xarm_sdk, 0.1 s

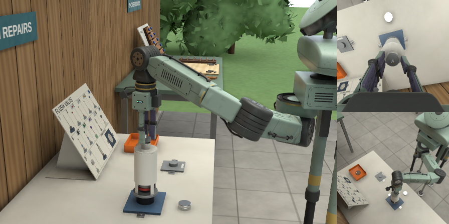R 704 144 237, 0 0 -100, 24 97 0, 41. Base. Camera 496 1372 691, 11 -95 -29, -99 -12 2
arm.set_servo_cartesian([703.7, 144.4, 237.1, 179.9, 0.0, 166.0])
arm.set_gripper_position(288)
base.move(0.0, 0.0, 0.0)

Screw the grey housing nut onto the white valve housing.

arm.set_servo_cartesian([703.1, 144.2, 237.7, 179.9, 0.0, 166.8])
arm.set_gripper_position(308)
base.move(-0.1, -0.2, 0.0)
